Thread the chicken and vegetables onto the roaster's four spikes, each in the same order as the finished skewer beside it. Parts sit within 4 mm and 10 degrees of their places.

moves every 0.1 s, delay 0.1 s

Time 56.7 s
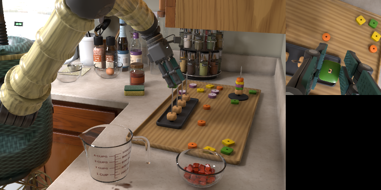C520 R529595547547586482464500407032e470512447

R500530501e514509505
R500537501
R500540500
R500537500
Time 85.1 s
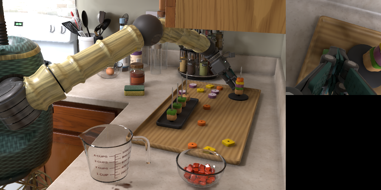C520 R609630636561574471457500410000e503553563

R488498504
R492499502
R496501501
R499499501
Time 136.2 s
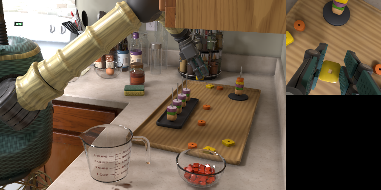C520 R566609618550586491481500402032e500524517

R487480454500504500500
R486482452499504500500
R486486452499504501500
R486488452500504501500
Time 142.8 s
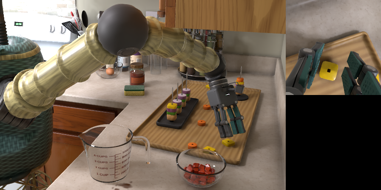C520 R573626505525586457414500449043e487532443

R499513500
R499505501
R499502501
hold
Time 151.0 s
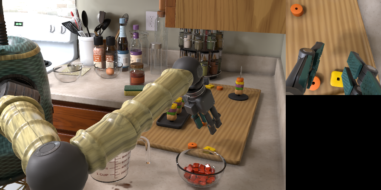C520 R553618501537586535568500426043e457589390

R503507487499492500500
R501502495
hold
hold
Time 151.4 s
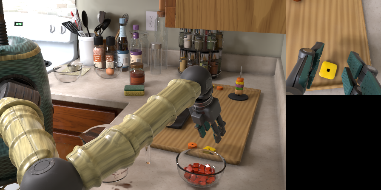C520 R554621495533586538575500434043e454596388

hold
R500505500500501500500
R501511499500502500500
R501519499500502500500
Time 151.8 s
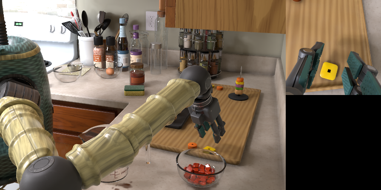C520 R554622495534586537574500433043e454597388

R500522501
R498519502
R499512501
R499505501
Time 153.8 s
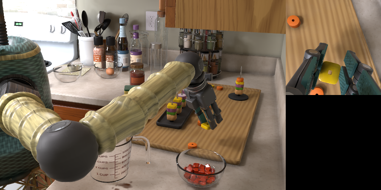C520 R555615511541587528556500417032e462580394

R500482547500519499500
R500482546500519500500
R500482547500519500500
R500482547500519500500
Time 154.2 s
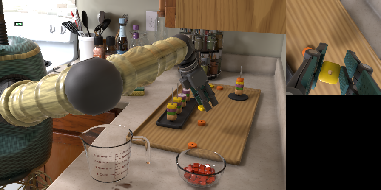C520 R555607531548587515530500405032e474554412

R500482546501519500500
R500483546501520499500
R500483546500520499500e516462562
R500482547500519500500
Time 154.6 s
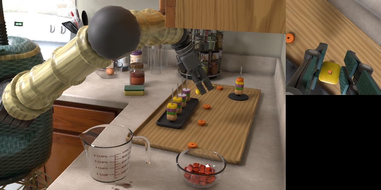C520 R556600551550586501501500400032e483532437

R500482546500518500500
R500483544500518499500
R499485541500517499500
R499489530501512500500
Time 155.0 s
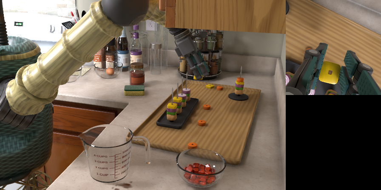C520 R556593570548586487473500404032e488518465

R499492518501507500500
R500496507500503500500
R500499503500501500500
R500500501
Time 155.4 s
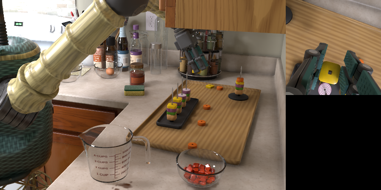C520 R556590577547587482464500407032e488514477

hold
hold
hold
R493500501
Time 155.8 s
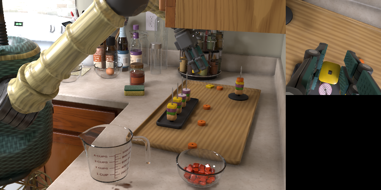C520 R556590578547587482464501407032e489514477

R485501502
R475502503
R469503504
R474506503
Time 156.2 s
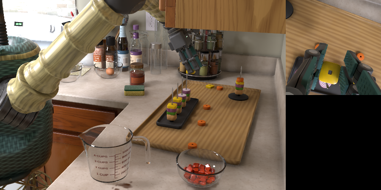C520 R548591579547587483464501407032e487513477

R485510502
R494514501
R498516500
R499521500
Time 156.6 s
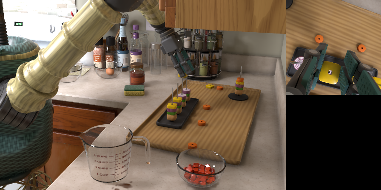C520 R542596579547587482464501407032e486511478

R500527501
R500533501e513511506
R500534500e513512506
R499527500e510509505
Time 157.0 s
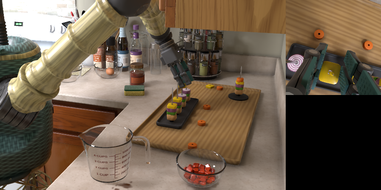C520 R542608579547587482464500407032e490515480

R499516500
R499507501
R500502500500500500511
R500500500
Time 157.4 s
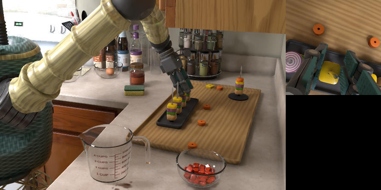C520 R542615579547587482464500407033e493517481

hold
hold
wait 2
R500493500500500500497
R500484500
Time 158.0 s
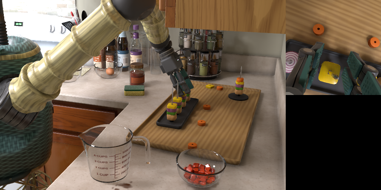C520 R542615579547587482464500407044e493517481

R499470501
R500459501
R501454503500499500500
R503457507500497500500
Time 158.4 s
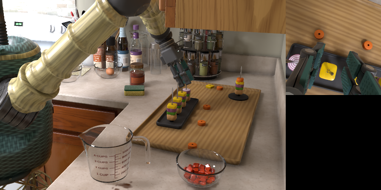C520 R542603579547587482464500407040e489514479

R509470516500493500500
R516485526500489500500
R521501536499485500500
R524510542500482499500
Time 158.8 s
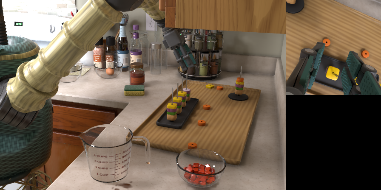C520 R546589586548587487474501404040e487512480

R525514544500481499500
R525514544500481500500
R525514544501481500500
R525515545501480499500
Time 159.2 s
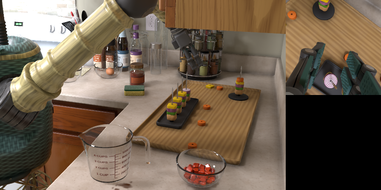C520 R557594604550587499500499400040e495518491

R525515544501480499500
R525516545501480499500
R525518545501480499500
R524521544501480500500
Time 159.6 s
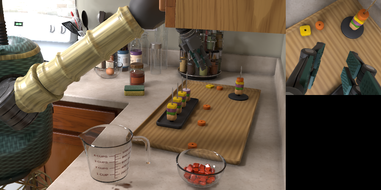C520 R568600623548587514529500404040e504528502

R524524543501481500500
R523528541501482499500
R520530538501484499500
R517530533501485499500
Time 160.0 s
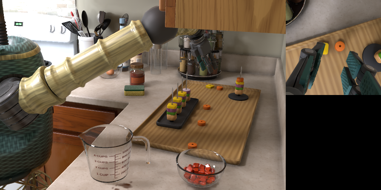C520 R578610641542587527554500416040e512542515

R513523523501489499500
R507515514500494499500
R502507506
R500502502501499500500
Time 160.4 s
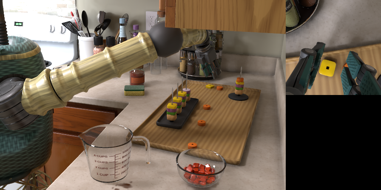C520 R584620652537587533567500425040e516553523

hold
hold
R500505500500501499500
R501511501500502499500
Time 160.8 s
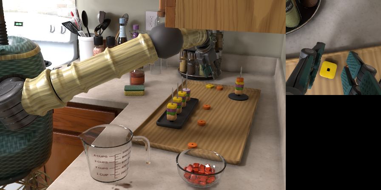C520 R585620652537586534567501426040e517554523

R501519500500502500500
R501524500
R500521500
R500514500
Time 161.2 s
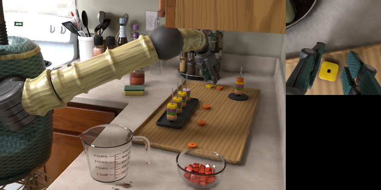C520 R585628652538586533566500425040e518556524

R499506500
R499502500
hold
R500500500500500500490
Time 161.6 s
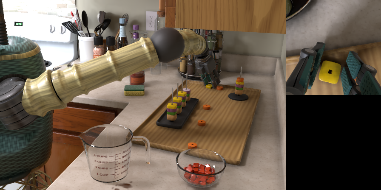C520 R585632652538586533566500425040e518558524

hold
hold
hold
R500498500
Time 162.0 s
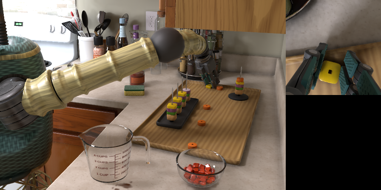C520 R585632652538586533566500425033e518558524

R500493500
R499486500
R498476498500502500500
R497468493500504500500
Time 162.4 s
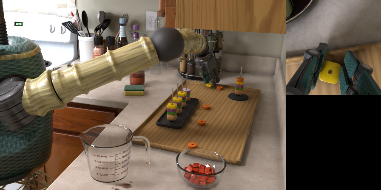C520 R585629652538586533566500425032e518557524

R493469482500510500500
R490475471500515500500
R488479466500518500500
R487481464499519500500
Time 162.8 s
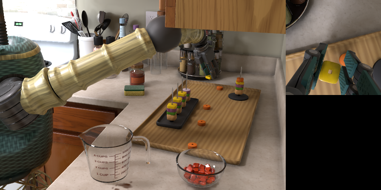C520 R582617645542586528555501416032e514547518

R486481464499520501500
R486481463499520501500
R486481463500520500500
R486482464500520500500
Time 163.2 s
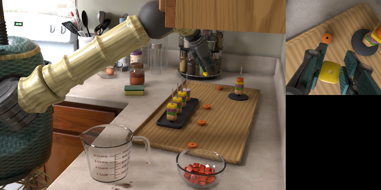C520 R576608629548586515529501404032e508534510

R486481464499519501500
R486481464499519501500
R485481464499520501500e487483485
R486481463499520500500
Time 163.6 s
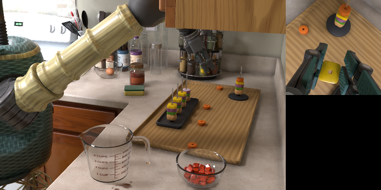C520 R570600614550586501501501400032e501524503

R486482464499520500500
R486483467499519501500
R489486474500514501500
R493491483500509500500
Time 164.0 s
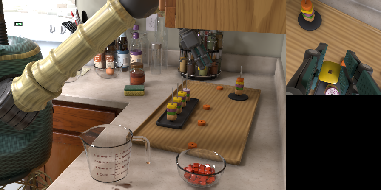C520 R564592598549586487472501404032e495517496

R497497491499505500500
hold
hold
hold
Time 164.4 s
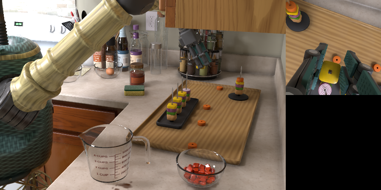C520 R562590594547586483464501407032e493515494

R493500501
R485501502
R475501503
R469503504
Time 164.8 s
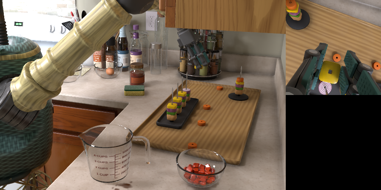C520 R559590594547586482464501407032e492514494

R474506503
R484510502
R494513501
R499516500
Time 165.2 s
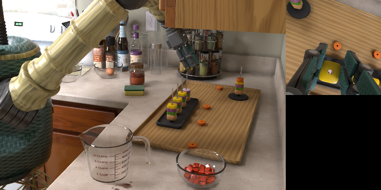C520 R549593595547586482464501407032e490512494

R500521500
R500527501
R500532500
R500534500
